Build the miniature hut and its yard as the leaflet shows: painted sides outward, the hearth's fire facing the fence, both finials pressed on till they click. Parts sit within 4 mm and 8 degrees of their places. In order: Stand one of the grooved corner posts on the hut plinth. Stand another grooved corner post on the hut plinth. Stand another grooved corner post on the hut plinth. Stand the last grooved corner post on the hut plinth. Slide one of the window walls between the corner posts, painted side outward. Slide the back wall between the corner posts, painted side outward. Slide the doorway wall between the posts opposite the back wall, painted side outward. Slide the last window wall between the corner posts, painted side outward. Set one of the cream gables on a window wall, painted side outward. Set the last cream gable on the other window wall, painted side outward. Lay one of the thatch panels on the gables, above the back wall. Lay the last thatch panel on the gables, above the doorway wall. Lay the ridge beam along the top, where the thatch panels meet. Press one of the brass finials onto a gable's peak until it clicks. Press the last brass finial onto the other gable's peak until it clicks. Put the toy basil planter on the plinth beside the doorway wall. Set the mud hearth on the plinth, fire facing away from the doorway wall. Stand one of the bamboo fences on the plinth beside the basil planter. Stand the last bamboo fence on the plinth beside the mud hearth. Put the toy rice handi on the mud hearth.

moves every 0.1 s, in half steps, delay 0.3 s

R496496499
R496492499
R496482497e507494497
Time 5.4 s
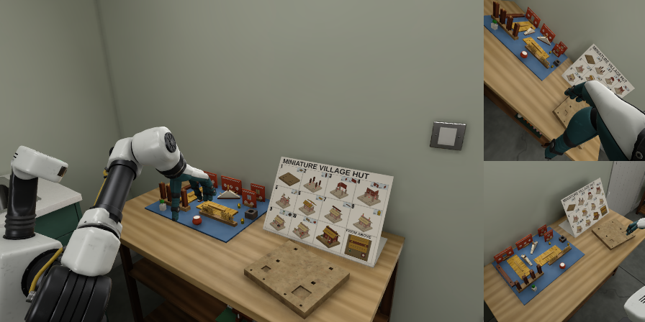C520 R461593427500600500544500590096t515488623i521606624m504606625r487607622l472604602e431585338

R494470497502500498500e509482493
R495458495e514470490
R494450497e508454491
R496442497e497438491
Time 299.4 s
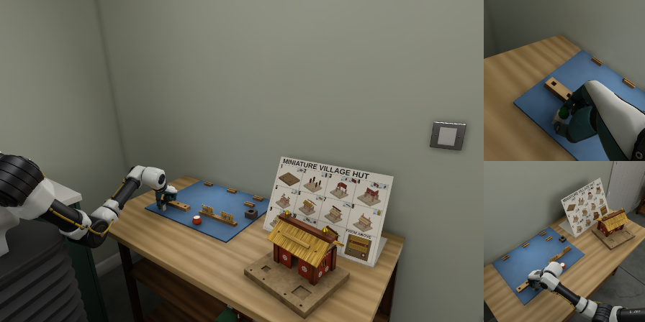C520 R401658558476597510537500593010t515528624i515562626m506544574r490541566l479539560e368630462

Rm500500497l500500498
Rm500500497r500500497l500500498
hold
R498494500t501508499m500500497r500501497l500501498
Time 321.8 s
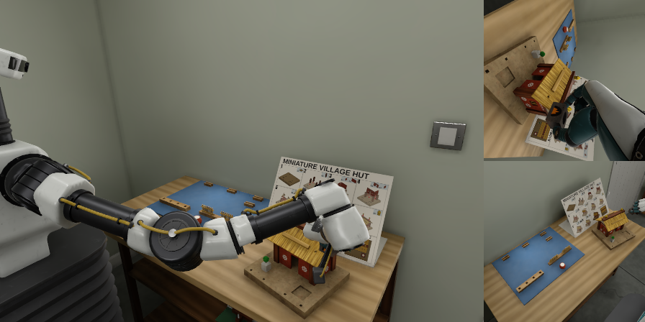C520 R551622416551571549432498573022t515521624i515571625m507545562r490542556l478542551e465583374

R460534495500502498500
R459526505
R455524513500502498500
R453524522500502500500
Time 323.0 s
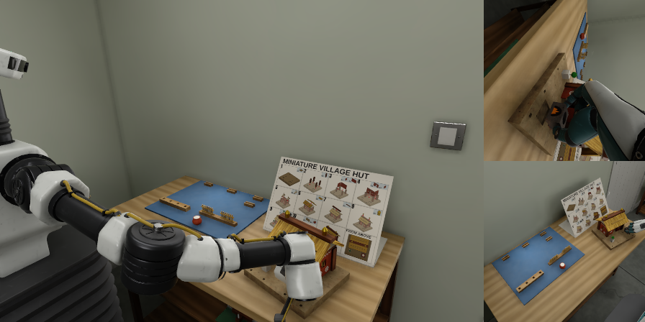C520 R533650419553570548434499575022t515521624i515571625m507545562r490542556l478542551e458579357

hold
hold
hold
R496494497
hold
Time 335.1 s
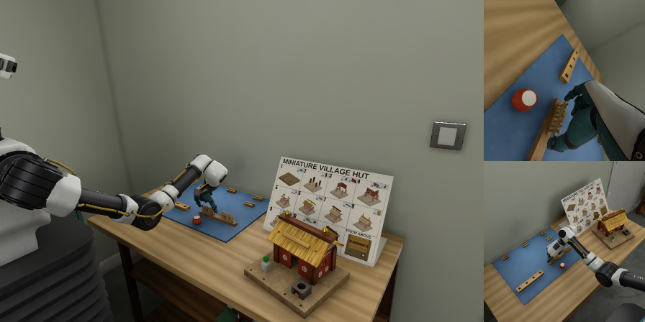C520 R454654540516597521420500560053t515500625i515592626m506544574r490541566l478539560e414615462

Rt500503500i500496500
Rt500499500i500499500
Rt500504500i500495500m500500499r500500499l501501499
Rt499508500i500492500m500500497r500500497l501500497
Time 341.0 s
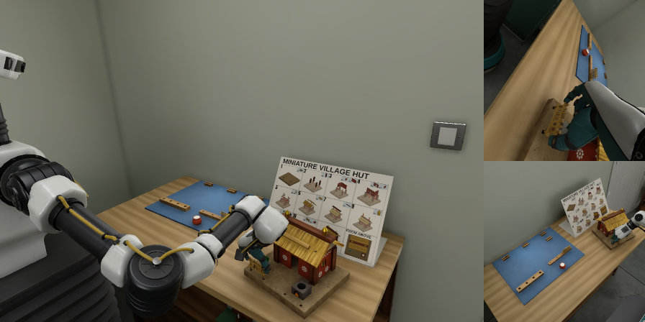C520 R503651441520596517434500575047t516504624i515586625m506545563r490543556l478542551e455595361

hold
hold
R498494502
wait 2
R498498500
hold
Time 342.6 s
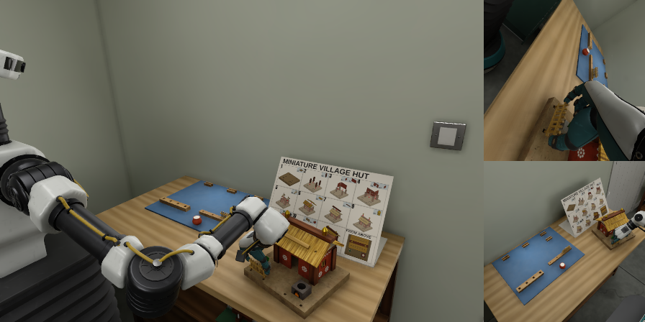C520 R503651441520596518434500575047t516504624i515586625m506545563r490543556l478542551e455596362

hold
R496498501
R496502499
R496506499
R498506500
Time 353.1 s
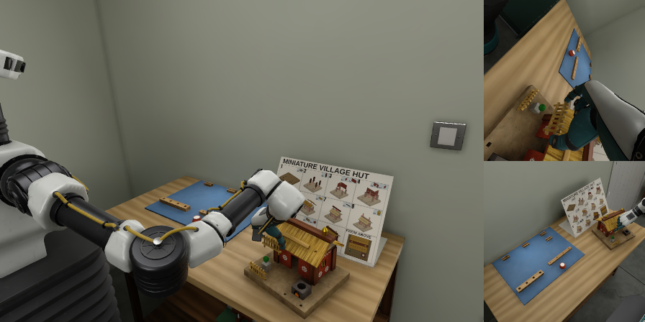C520 R516631437528592527431500572046t515505624i515588625m506545563r490542556l478542551e459583361

R525552437500504500500
R512546464
R503536484
R497518495
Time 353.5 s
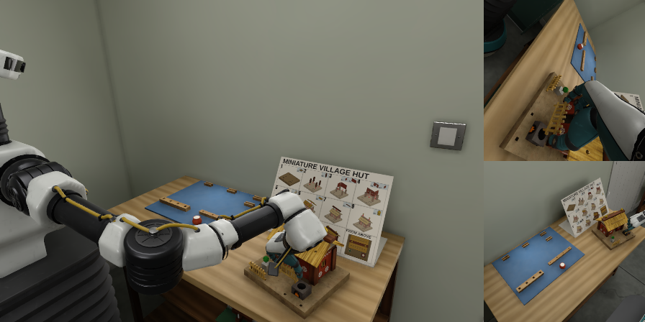C520 R524640419529592525433500574046t515505624i515588625m506545563r490542556l478542551e458580359

R494504499
hold
hold
hold
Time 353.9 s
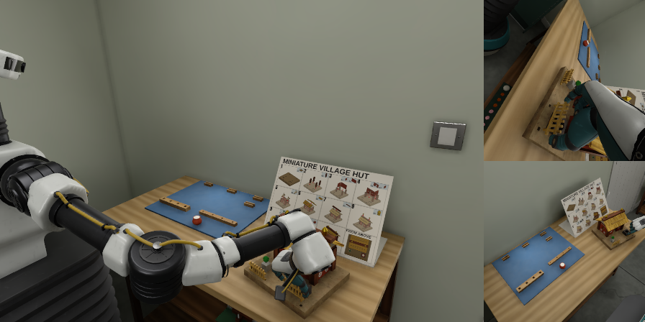C520 R527649414529592526434500575046t515505624i515588625m506545563r490542556l478542551e457587361

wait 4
R494506499500500498500
R494514499503500496500
hold
R496502499
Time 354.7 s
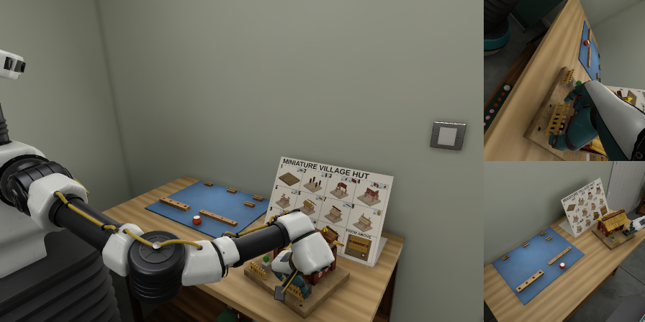C520 R526649414529592525434500575046t515505624i515588625m506545563r490542556l478542551e457587361

hold
hold
R496496501
hold
R496500501
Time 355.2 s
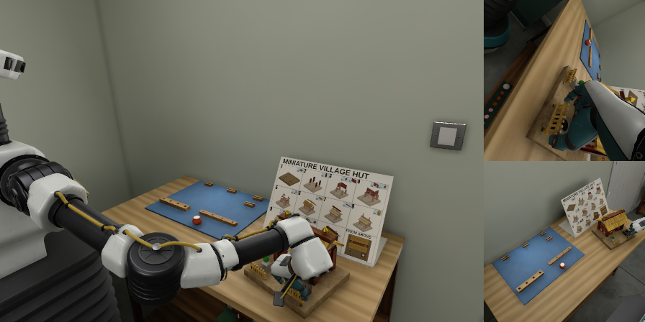C520 R526651414530592526434500575046t515505624i515588625m506545563r490542556l478542551e457587360

R496504501
R496506501
R498506500
R496506499
R496506499
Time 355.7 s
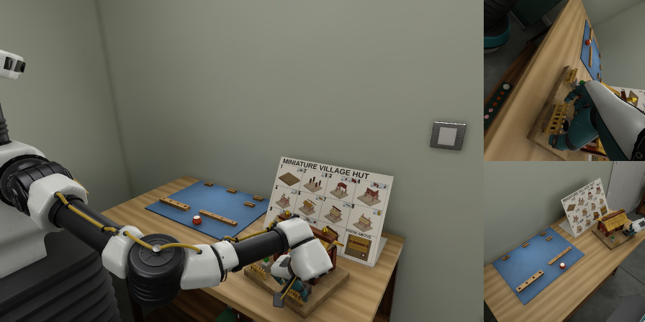C520 R526652414530592526434500575046t515505624i515588625m506545563r490542556l478542551e457588361

R496504499
Rt499510500r500501499
hold
hold
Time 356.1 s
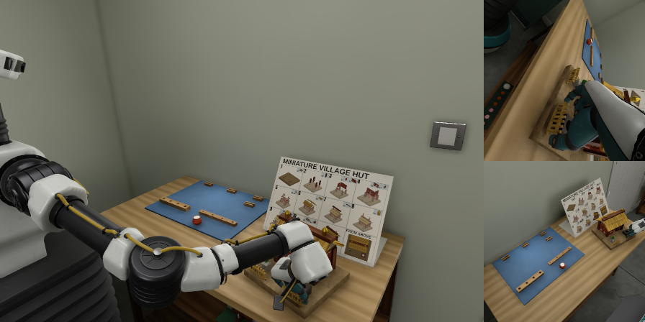C520 R526654414530592526434500575046t515505624i515588625m506545563r490542556l478542551e457590361

Rt501505500i501495500
Rt501500500i500499500r500499500
Rt501498500i500502500
Rt501496500i500504500
Rt500492500i500509500m500499503r500499502l500499501
Ri500507500m500499506r500499504l501498505
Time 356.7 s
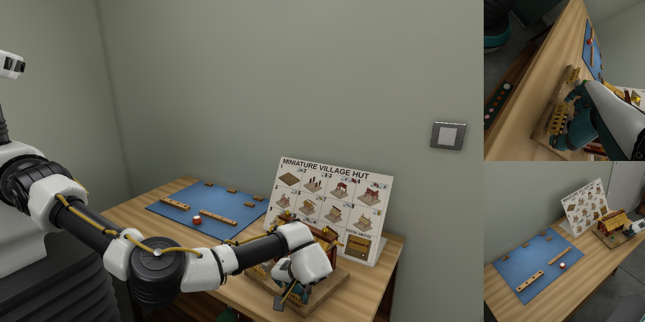C520 R526654414530592526434500575048t515504624i515589625m506545563r490542556l478542551e457590362

R496496501t500496500r500499507l500499504
Rm500500506r500499506l501498504
Ri500499500m500500505l500499504
Rm500499505r500500502l501499504
Rr500500502
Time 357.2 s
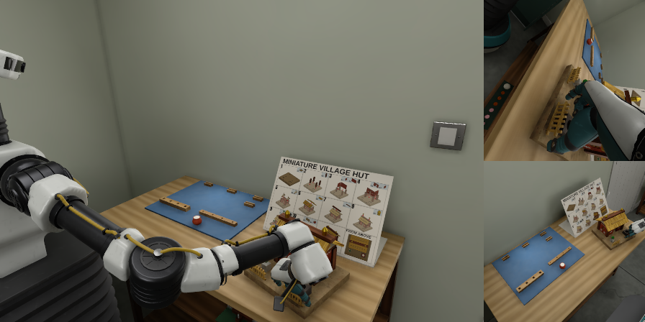C520 R526655414530592526434500575059t515496624i514597625m506544568r490541560l478540554e457591362

Rr500500502
Rr500500502l500500501
R496492499
R496478499
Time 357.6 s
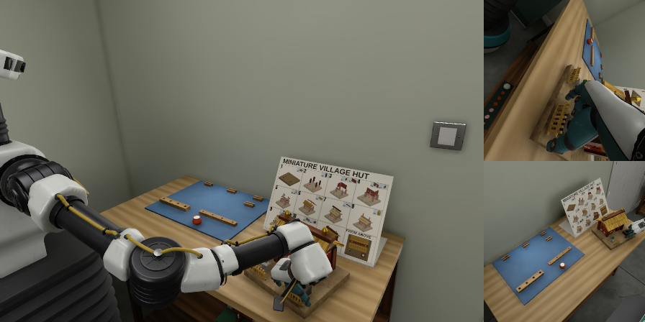C520 R526655414530592526434500575058t515497624i515596625m506543574r490540565l479539559e457591362

R496462501500500502500
R488452510
R477450524497502504500
R459456550495504507500
R445462574494506511500
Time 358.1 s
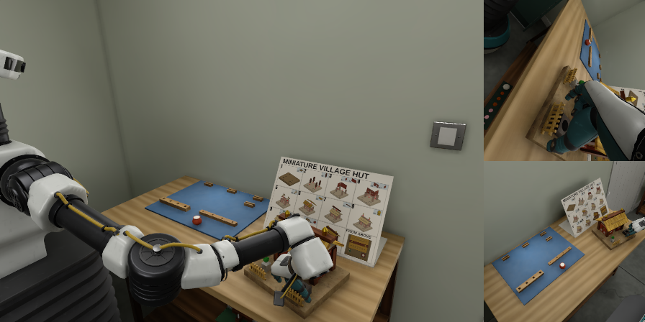C520 R526650414529592526434500575058t515497624i515596625m506543574r490540566l479539560e457588361

R434470590492506513500
R429476593492506513500
R431482594494508513500
R431486594493508515500
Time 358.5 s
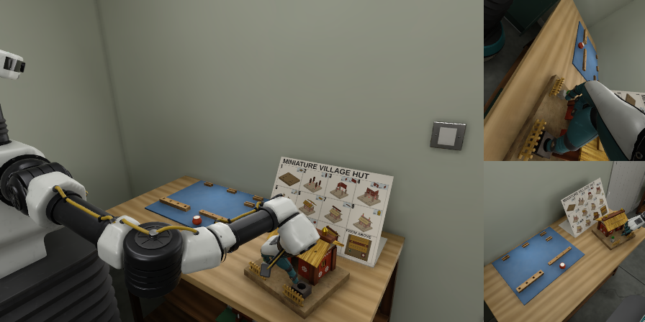C520 R518643425525594522436499577058t515497624i515596625m506543574r490540566l479539560e458580358

R431488596491508515500
R431490596492508513500
R431492594492508513500
R431492596491508515500
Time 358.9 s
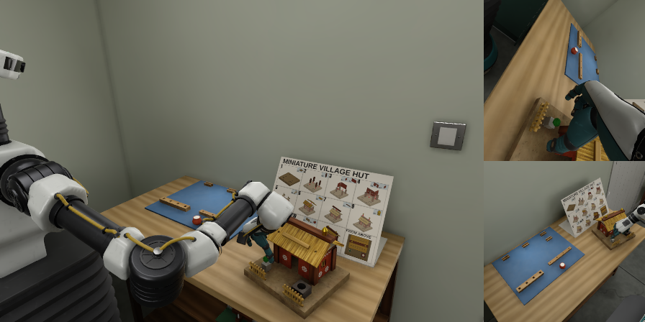C520 R504640444516597515440498580058t515497624i515596625m506543574r490540566l479539560e457590362

R431494596491508515500
R431496594492506513500
R431498594492506513500
R431498594492508513500
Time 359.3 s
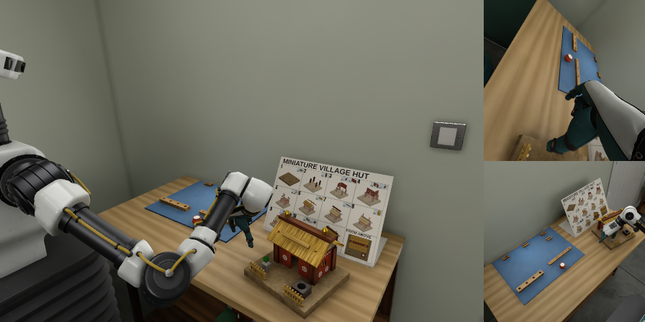C520 R491639462508599509445497583058t515497624i515596625m506543574r490540566l479539560e454610379

R431500594491508515500
R431502594492508513500
R431502594492506513500
R431504594492506513500
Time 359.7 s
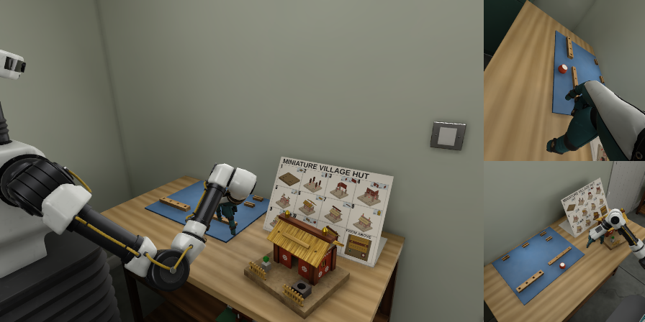C520 R477639481499600503449497586058t515497624i515596625m506543574r490540566l479539560e446623403

R431506594492508513500
R431510592492508513500
R432514590492508513500
R434518588492506513500
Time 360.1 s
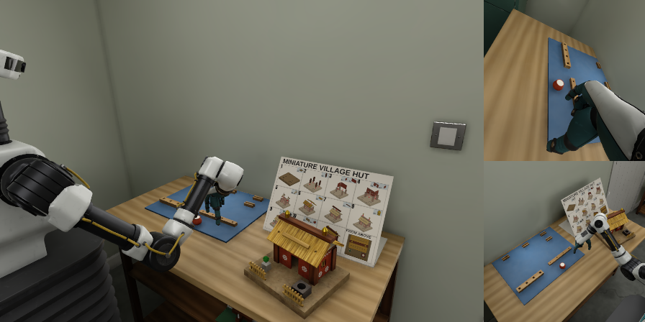C520 R464640500489599497454497589058t515497624i515596625m506543574r490540566l479539560e435627428

R442522579492506511500
R453526563495506507500
R469528539497504504500
R485526518
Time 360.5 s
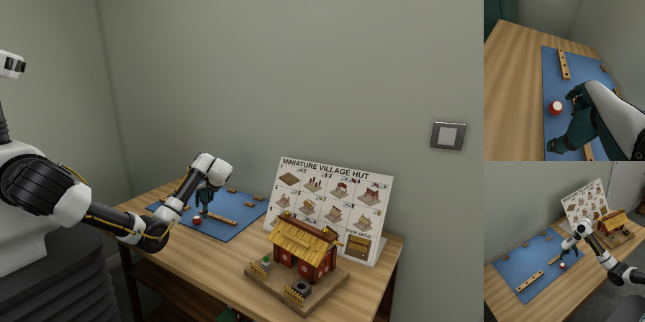C520 R450644518479597491458499591058t515497624i515596625m506543574r490540566l479539560e423624445

R495516505
hold
hold
R496496499500500500500
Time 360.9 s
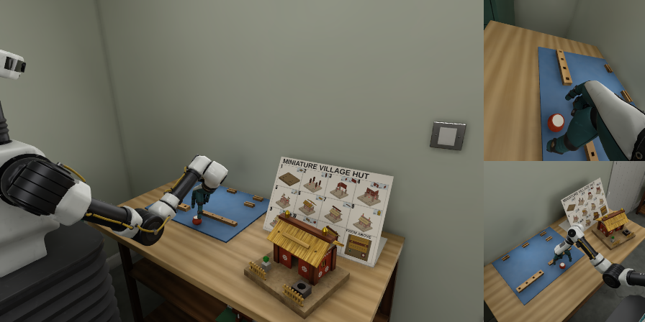C520 R445650525476596489460500592058t515497624i515596625m506543574r490540566l479539560e418622452

hold
R498504500t500513500i501487500
R500514500
R500528500t500512500i501488500
R498536500t500504500i500494500
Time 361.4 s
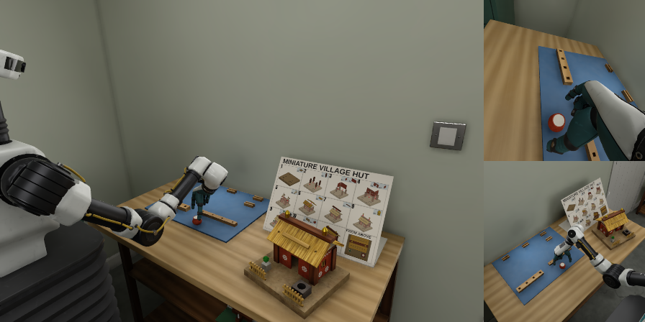C520 R445650525476596490460500592058t515497624i515596625m506543574r490540566l479539560e417622452

R498534500t500504500
R498526500t500503500i500496500
R498514500i499500500
R498506500t500503500i500496500
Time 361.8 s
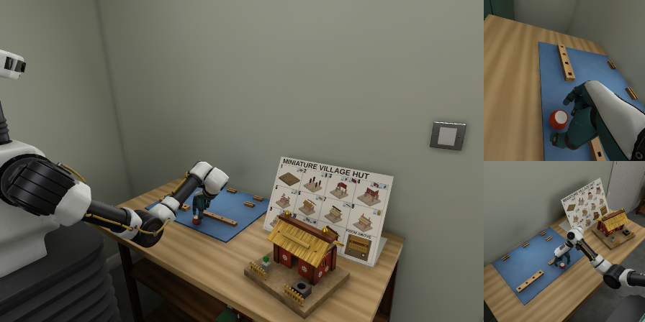C520 R445657525476596489460500592037t515510624i515581625m506543574r490540566l479539560e417623451

Rt500501500i500501500
R498496500
hold
Rt500505500i500495500
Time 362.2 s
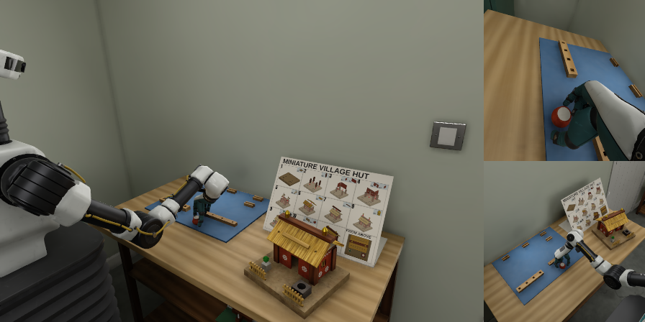C520 R445660525476596489460500592032t515513624i515578625m506543574r490540566l479539560e417623450

Ri500495500
Ri500495500
Rt500504500i500495500
Rt500504500
Rt500504500i500495500
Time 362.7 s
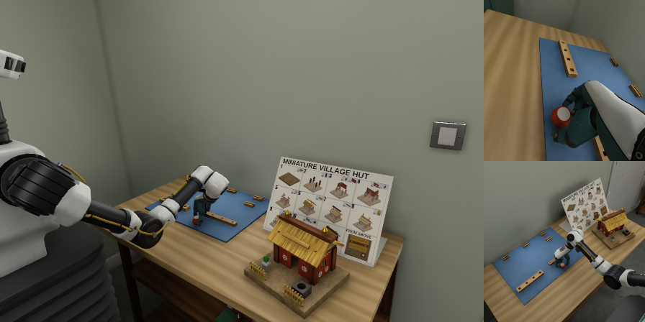C520 R445660525476596490460500592027t515517624i515575625m506543574r490540566l479539560e417624450

Rt499500500i500499500
Rt500504499i500495499m500500499r500500499l500500499
Rt501508498i501492498m500500497r500500497l501500497
hold
Rt501509499i501492499m500500497r500500497
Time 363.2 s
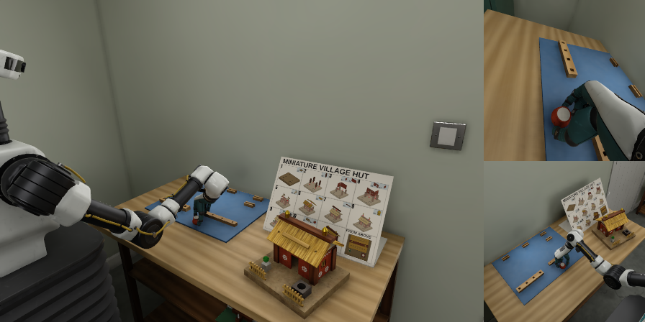C520 R445660525476596490460500592023t515520625i515572626m506543574r490540566l479539560e417623450

Rm500500497r500500497l501500497
Rm500500497
Rt500508499m500500497r500500497
Rm500500497r500500497l500500498
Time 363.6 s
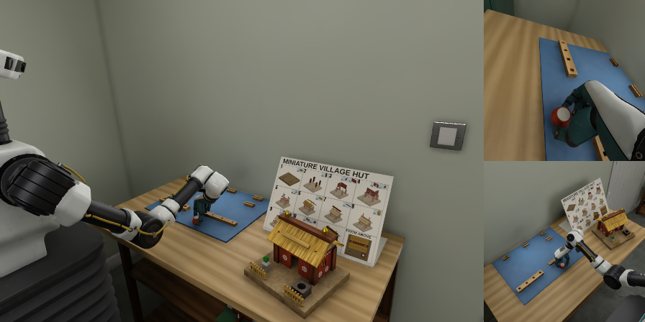C520 R445660525476596490460500592021t515521624i515571625m506543570r490540563l479539557e417624450

hold
Rm500500497r499501497l500501498
hold
R498498500
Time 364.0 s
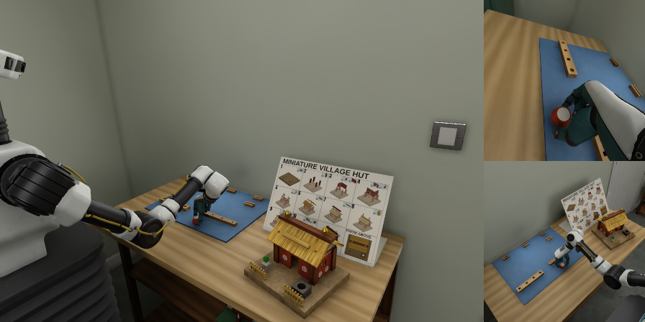C520 R445660525476596490460500592021t515521624i515571625m506543566r491540559l479539554e417623450

Rm500501498r500501499l500501499
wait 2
R498480500i501492498m500501500r500502499l500501499
R498462498
R503440496500502500500
R508428489498508500500
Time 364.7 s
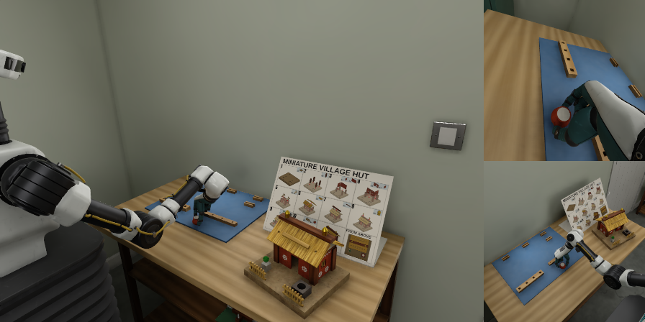C520 R445660525476596490460500592022t515521624i515571625m506544563r490541557l479541551e417623450

R525422472496522501500
R543426453492536501500
R558434433489548502500
R566440424489554502500
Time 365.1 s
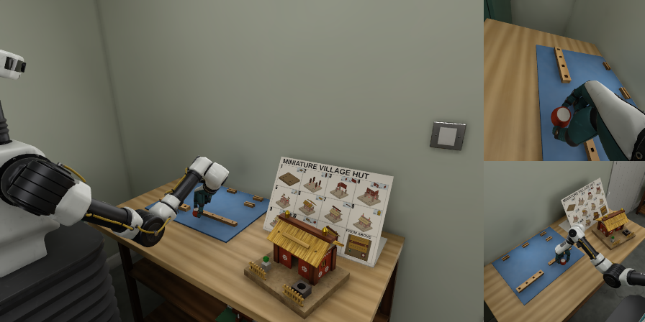C520 R447648524476596490464501593022t515521624i515571625m506545563r490543556l478542551e418623451

R569450419489560502500
R569456417489562502500
R570464413487564502500
R571468409488566500500
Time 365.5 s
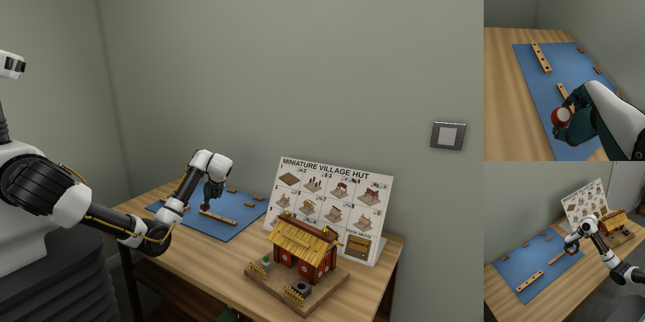C520 R459636510472596493497506600022t515521624i515571625m506545563r490543556l478542551e425625442

R569472406490568498500
R567476406492570499500t502509499
R567478404492570499500
R567482404492572497500
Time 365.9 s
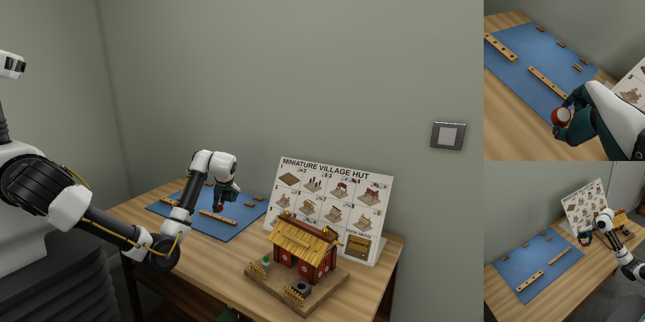C520 R474630493469595499540514590022t515521624i515571625m506545563r490543556l478542551e435627427

R567486404492572497500
R565490406495570495500
R565492404495570493500
R564496401495572493500
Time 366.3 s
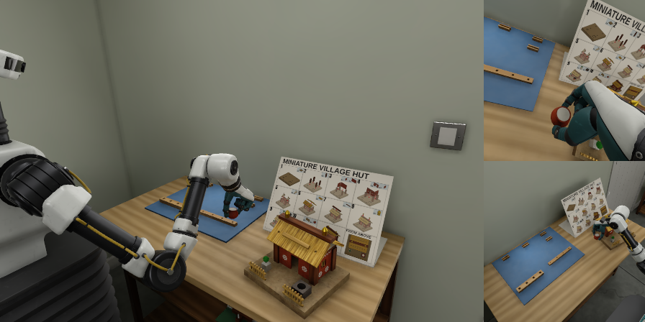C520 R488626474473596509578517560022t516521625i515571625m506545563r490543556l478542551e443626406

R564500401495572493500
R562504403497572491500
R561510405498572489500
R563516405498572487500
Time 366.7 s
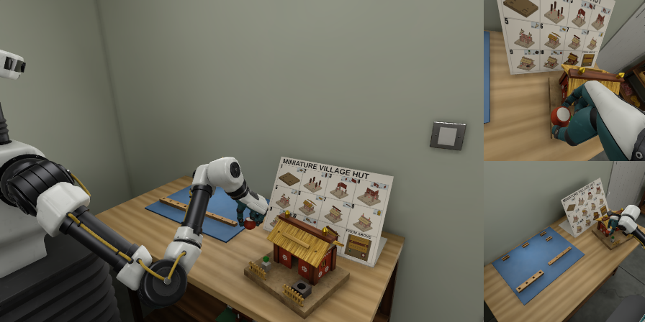C520 R502626455483597517598514515022t516521625i515571625m506545563r490543556l478542551e449619386

R562522409500570488500
R562530413500566486500
R562542422500562486500t500508498
R558552435500556488500
